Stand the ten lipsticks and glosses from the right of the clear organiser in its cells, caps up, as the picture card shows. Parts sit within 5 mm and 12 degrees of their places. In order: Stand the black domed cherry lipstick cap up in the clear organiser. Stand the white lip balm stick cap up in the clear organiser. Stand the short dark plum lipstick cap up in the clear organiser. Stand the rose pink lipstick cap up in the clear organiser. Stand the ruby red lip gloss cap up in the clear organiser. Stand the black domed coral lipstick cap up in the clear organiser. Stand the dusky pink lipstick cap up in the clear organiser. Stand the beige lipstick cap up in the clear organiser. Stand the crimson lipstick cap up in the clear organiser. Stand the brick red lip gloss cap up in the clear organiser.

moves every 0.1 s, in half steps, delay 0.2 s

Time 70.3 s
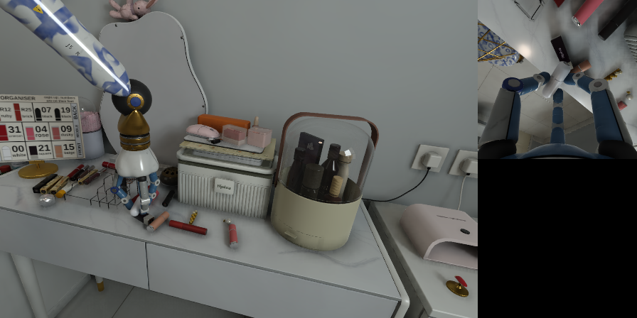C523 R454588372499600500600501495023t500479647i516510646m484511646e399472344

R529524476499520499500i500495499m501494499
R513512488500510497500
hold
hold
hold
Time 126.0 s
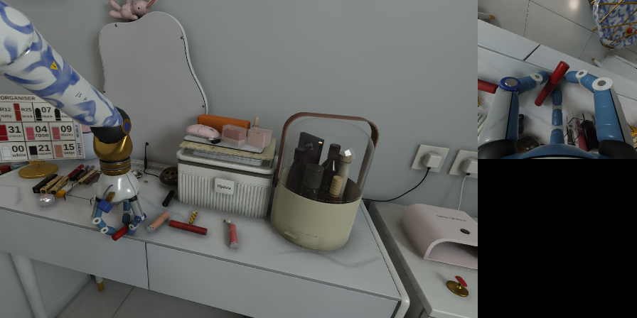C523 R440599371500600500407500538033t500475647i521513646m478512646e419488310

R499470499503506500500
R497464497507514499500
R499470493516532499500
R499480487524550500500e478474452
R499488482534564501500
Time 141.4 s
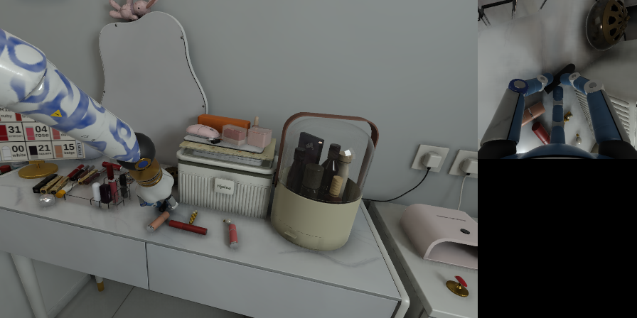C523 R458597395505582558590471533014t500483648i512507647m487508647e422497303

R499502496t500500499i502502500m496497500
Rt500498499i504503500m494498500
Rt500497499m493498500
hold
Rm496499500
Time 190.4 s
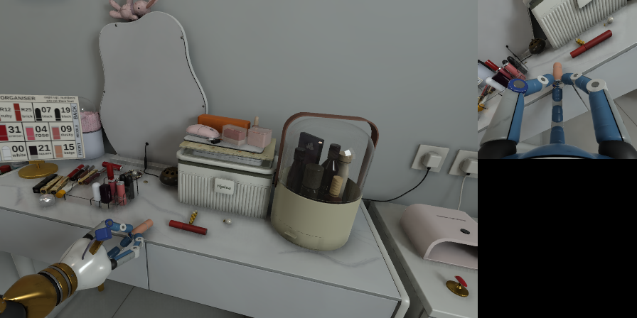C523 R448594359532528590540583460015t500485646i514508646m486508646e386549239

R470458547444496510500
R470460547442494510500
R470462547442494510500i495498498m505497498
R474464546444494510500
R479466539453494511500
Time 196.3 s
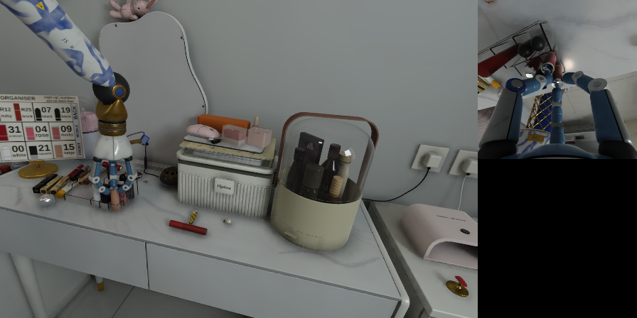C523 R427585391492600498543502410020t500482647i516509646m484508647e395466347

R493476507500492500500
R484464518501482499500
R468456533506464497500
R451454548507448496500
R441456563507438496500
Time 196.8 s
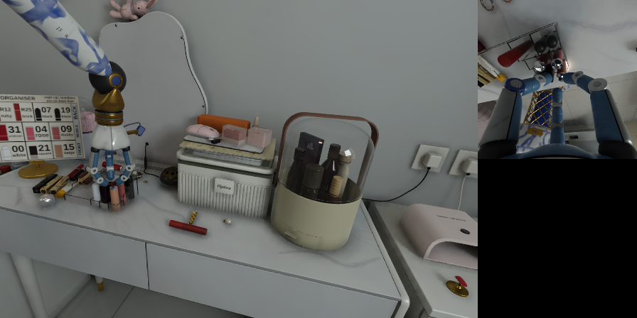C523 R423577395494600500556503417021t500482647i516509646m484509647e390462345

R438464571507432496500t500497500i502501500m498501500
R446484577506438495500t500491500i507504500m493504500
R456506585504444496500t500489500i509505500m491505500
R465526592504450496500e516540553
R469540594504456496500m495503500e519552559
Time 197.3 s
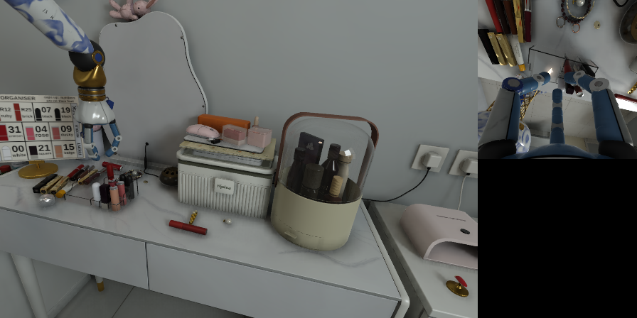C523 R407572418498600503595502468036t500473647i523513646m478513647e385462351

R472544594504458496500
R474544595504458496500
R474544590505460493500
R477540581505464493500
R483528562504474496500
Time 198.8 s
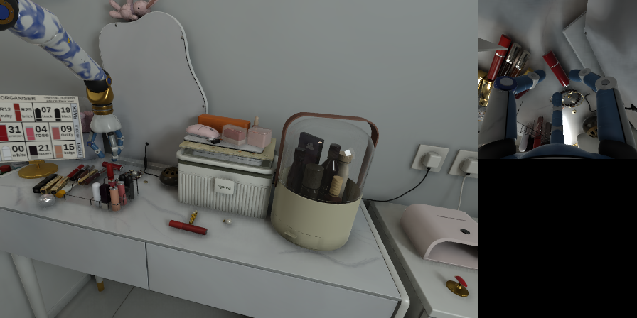C523 R397591451502600507598497518043t500470647i525515647m474515647e387488376

R499536499
R499530499
R500522500
R500516500
R501510499
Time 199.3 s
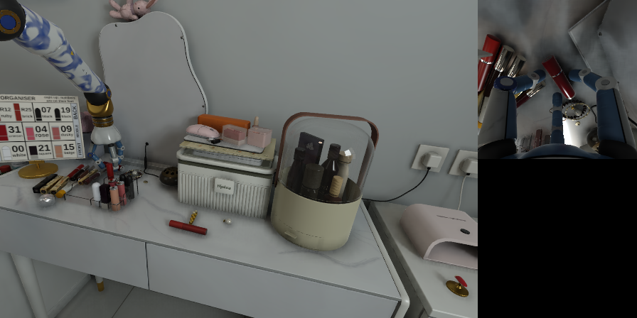C523 R396600450502600507598496519043t500470646i525515647m474515647e387492379

R501508499
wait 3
R500506500
R500504500
R501502499t500500501
R501500499
R501498499t500502500i498499500m502499500
Rt500506500i496498500m504497500
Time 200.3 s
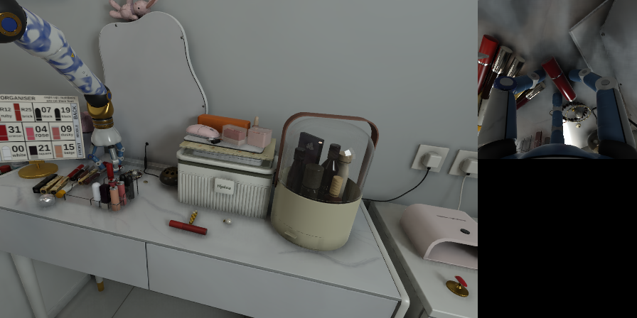C523 R396599450502600507598496519043t500470647i525515647m474515647e387492379

hold
Rt500505500i496498500m504498500
Rt500505500i496498500m504498500
Rt500505500i496498500m504498500
R500500500t500505500i496497500m504498500
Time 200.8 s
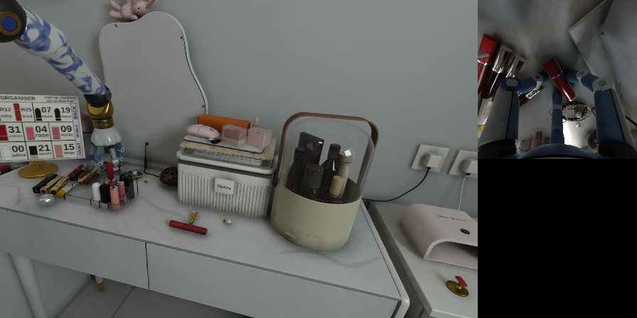C523 R397599450503600507598496519030t500478647i521512647m479512647e387492379

Rt500501500i500500499m504497500
Rm505497500
Rt500499499i500500499
Rm506498500
Ri500500501m506497499
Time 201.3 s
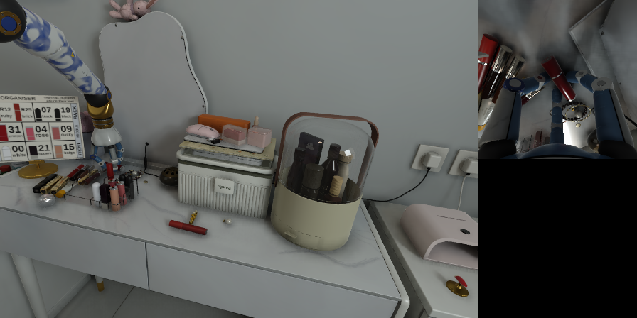C523 R397599450503600507598496519027t500479647i521512646m483509647e387492379

Rt500503499i497498499m504498498
Rt500506498i492496497m507497496
Rt500506498m506497496
hold
R500498500t500503499
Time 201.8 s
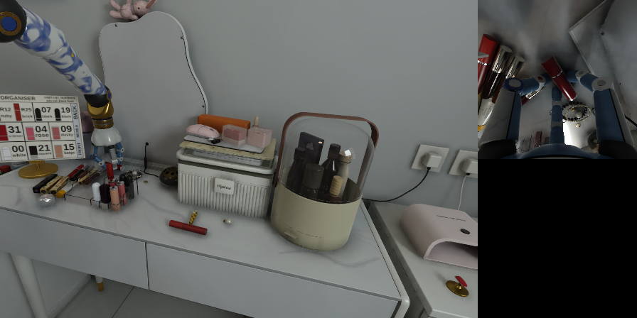C523 R397599450503600507598496519021t500483645i521512647m487505646e387492379

R500492500
R501482499i492496497m505500498
R505470493500504500500
R513460485499508501500e509474478
R530458464499516501500e517464465
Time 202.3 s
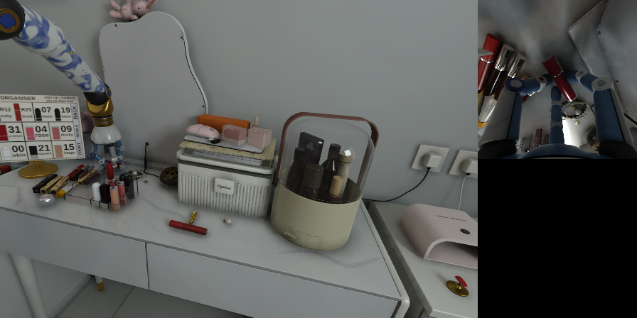C523 R397596450503600507598496518020t500483645i521512647m487505645e387489377

R547458445499526501500
R559460429499534501500
R567462422499538501500
R567462419499540501500m506501498
R568462418499540501500
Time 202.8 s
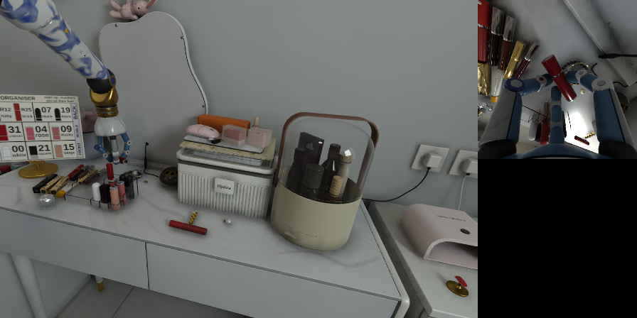C523 R413584432504600506599497488020t500483645i521512647m487505645e391477365

R570462419499540501500
R570466419499540501500e512472448
R564476416499542501500e510476452
R554490414497544500500e504480461
R542512413497546500500
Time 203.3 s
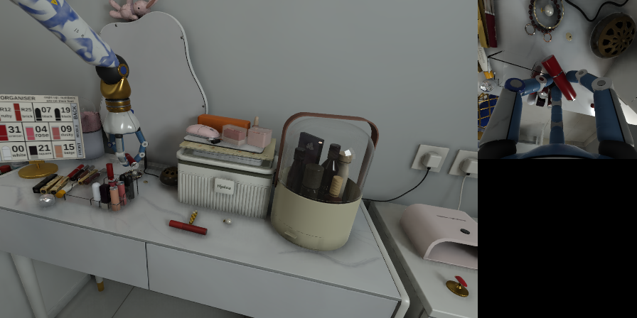C523 R431575409504600504587498450020t500483645i521512647m487506645e394467350

R532534408499552501500
R525548406499554499500
R521554405499554499500
R519552409499552499500
R519546417499548499500
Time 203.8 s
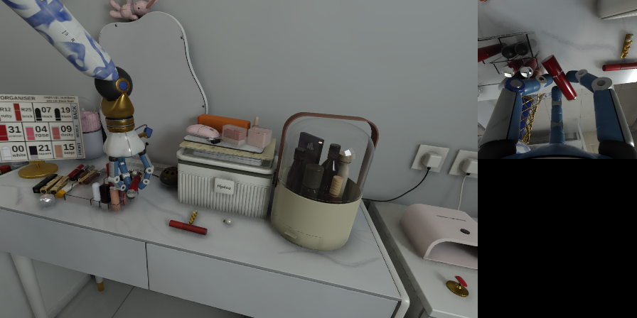C523 R439585385506600501556498417020t500483645i521512647m487506645e396465343

R512536437499536499500
R507522461500524497500
R502510482
R500502494500502500500
hold
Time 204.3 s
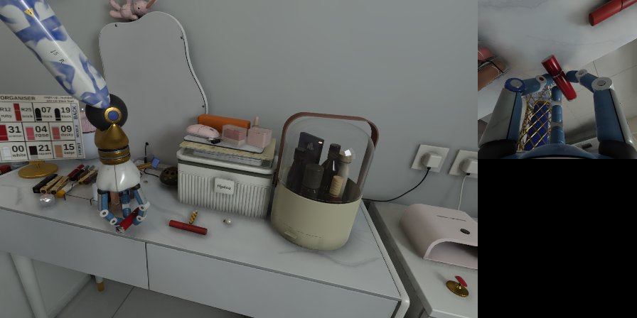C523 R442594371507600500529498404020t500484645i521512647m487506645e398466342

hold
R500506503
R501514504
R501520504m505501499
R500520503500498500500
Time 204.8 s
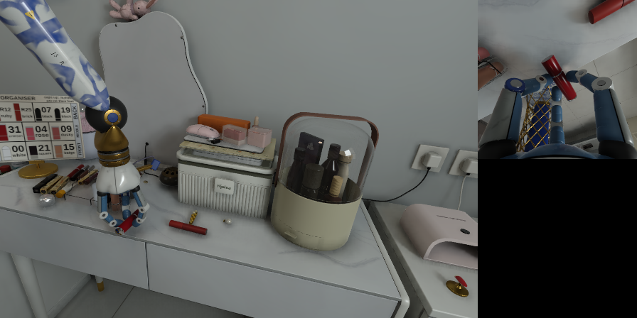C523 R442595371506600499529498404020t500484645i521512647m487506645e399467343

R499516501
R500512500i494497498m504501499
Rt500501500i498499499m501500499
Rt500499500i501500500m499500500
Rt500498500i501501500m499501500
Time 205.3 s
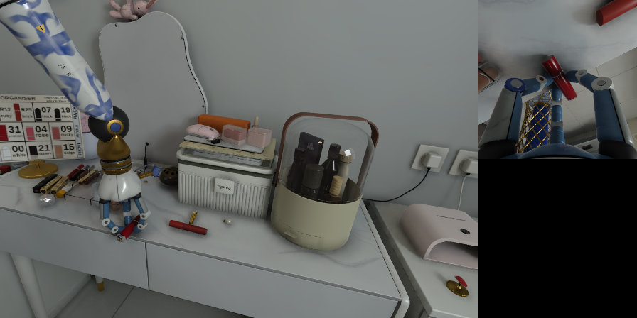C523 R443599371506600499530498405021t500483645i522512647m487506646e401470345

Rt500497500i501501500m498501500
Rt500497500i502501500m498502500
Rt500494500i504503499m493505500
Rt500490501i506504500m489508501
Rt500491501i504503500
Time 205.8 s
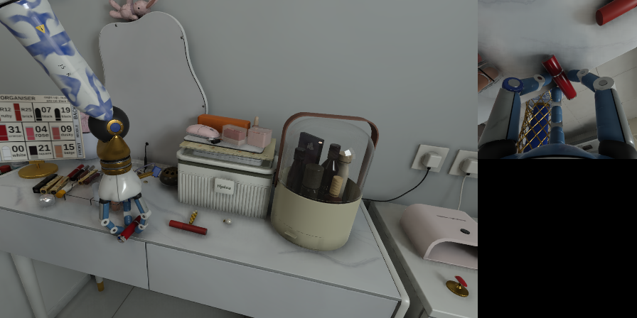C523 R443599371506600499530498405028t500479645i525514647m484508646e401470345

Rt500493501i501501500m493505501
Ri499499500
hold
Rm499501500
R500492500
R500482500
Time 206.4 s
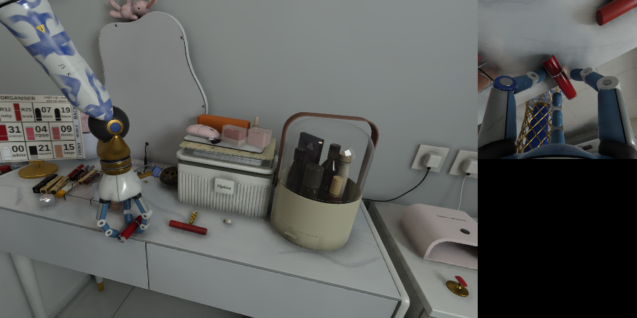C523 R443599371506600499530498405045t500470646i527515647m474515647e401470345

R500470497504500499500
R499462493514500498500
R498468483531500496500
R497478476547498492500t500502500i497499500m503499500
R497486473553498492500t500505500i495498500m505497500
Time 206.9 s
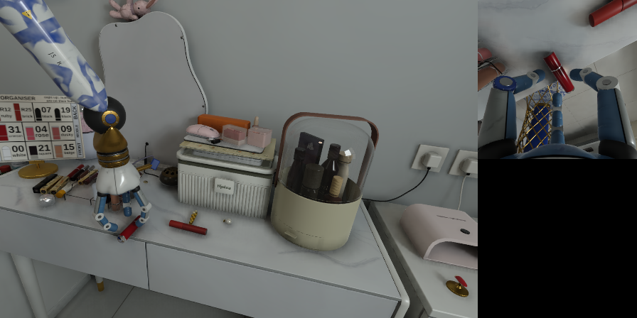C523 R442592371508599508530505405045t500469646i527515647m473515647e399464334

R498492474550498492500
R498496474551498491500t500505500i496497500m504498500
R498500474557498491500t500502500i497498499m503498499
R500504473564498490500t500500501i500499500m501500500
R501512472567498487500t500501499i498499499m503498499
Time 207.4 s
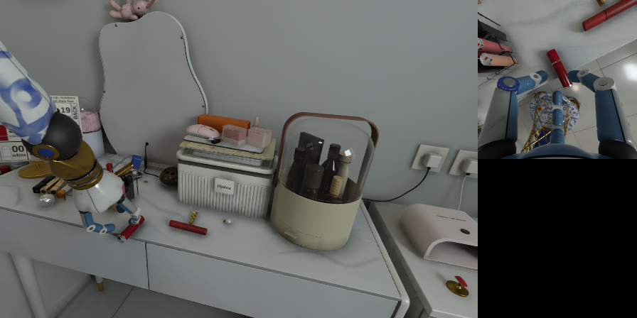C523 R442590364516582555534548419033t500475646i522512647m479512647e408475285

R503524470567500487500t500501500i500500501m500500501
R501532472567500487500i499500500e390776351
R501538472567500487500m499500500e362782415
R501534477560500488500e371738475
R499526484543498490500e412654511
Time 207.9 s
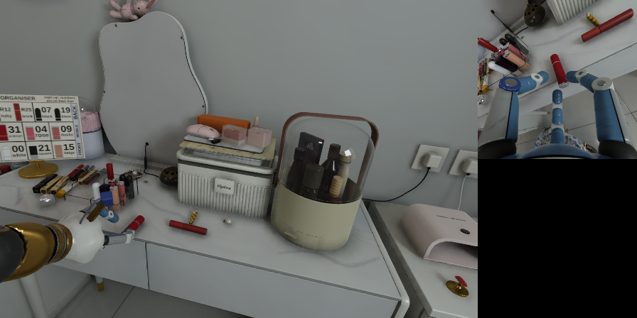C523 R442596356522533592543581461031t500476646i521512646m480512647e387541238

R500516492527498494500e454582515
R500508497
hold
R499500501
hold
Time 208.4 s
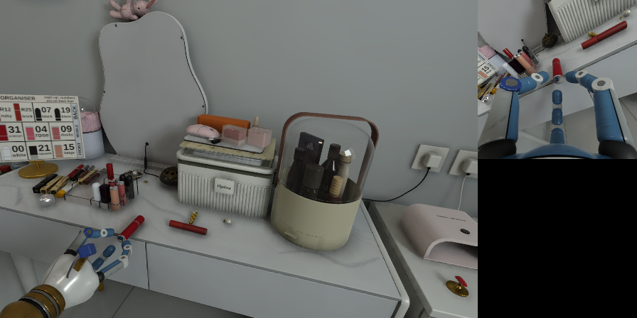C523 R442599354522511597547586480031t500476647i520512646m480511646e375563240

R500500503
R500504506
R501508510501498501500e513500505
R502508514e520498506
R503508519e521502508
R503504521e517506509
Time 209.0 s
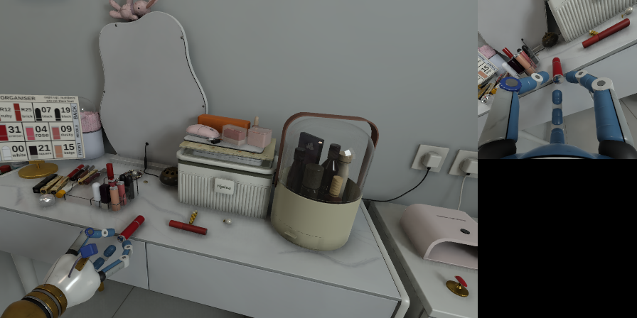C523 R442600356521510597546586481031t500476647i520512646m479511646e377563241

R503502519e512506508
R502500511e508504506
R503500506t500505500i496498500m504498500e504502504
Re503502503
Rt500505500
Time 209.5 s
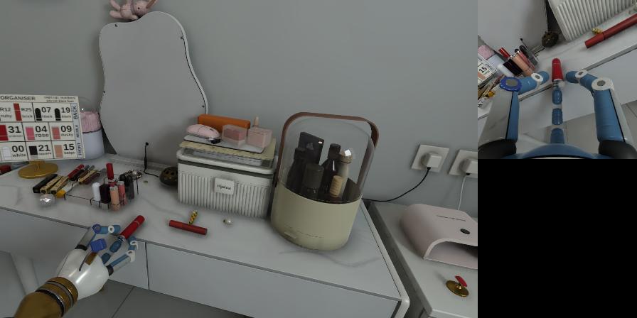C523 R443601360521510597547586481030t500477647i520512646m480511646e380565243

Rt500505500i496498500m504498500
Rt500505500i496498500m504498500
Rt500505500i496497500m504498500
Rt500501500i500499500m501500500
Rt500504498i495497497m505497497
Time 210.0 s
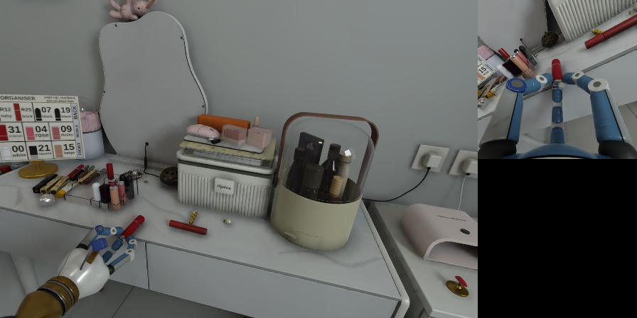C523 R443601360521510597547586481018t500484647i515509647m485509647e380565243

R500498500499500501500
R500490500496500501500t500506498i493496497m506496497
R497478500490500501500t500505498
R494462500483498499500
R486444502470496495500
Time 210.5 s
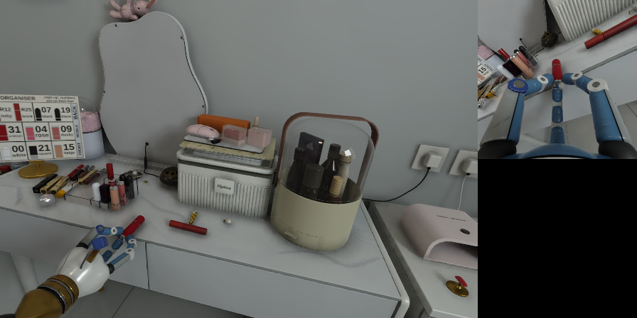C523 R443600360521513597546586478017t500485647i515509646m485509646e382560241

R474426510457494488500
R465418518448492482500
R459416524446488479500
R459420527447484481500
R459424529446480482500
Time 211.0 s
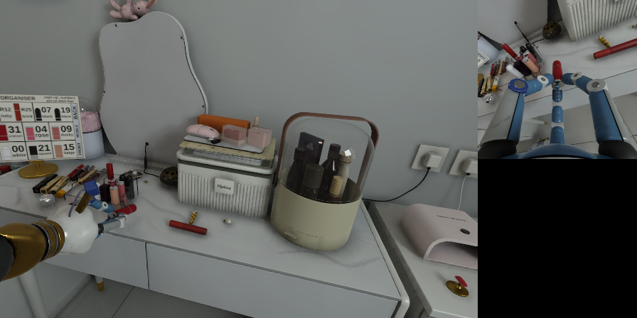C523 R437582363520546587556567452017t500485647i515509647m485508646e397507246

R462428532444478484500
R464444544444476486500
R465462559442474488500
R472474570445472491500e433426687
R477482570454474494500e466472632
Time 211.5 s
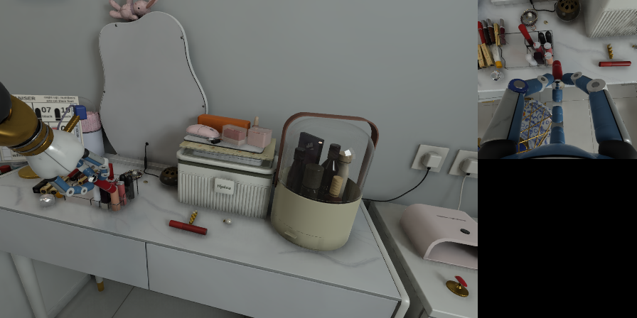C523 R425565372515582555575527440017t500485647i515509647m485508646e383453296

R482490563459476497500e506500589
R482496569458476498500e537516575
R478498583450472499500e562536587
R475500585449470501500e567552602
R479500568460476501500
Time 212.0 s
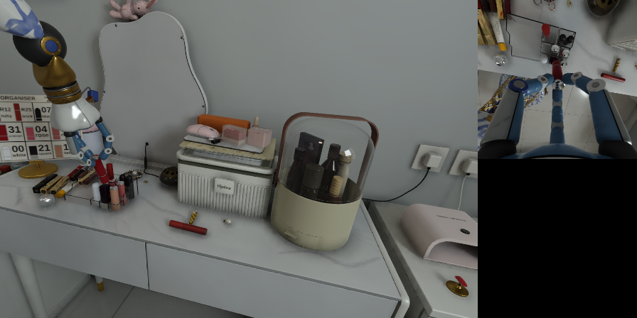C523 R419562391509598518589500455017t500485647i515509647m485508646e386453324

R486500543474484502500
R492500518489492502500
hold
hold
hold
